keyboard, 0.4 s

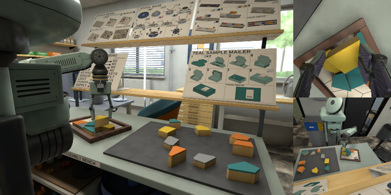R -193 206 699, 0 100 0, -97 0 -25, 58. Base. Camera 310, 0 18 98, 100 -1 0

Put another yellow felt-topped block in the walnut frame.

> a1 f2 w1 x9
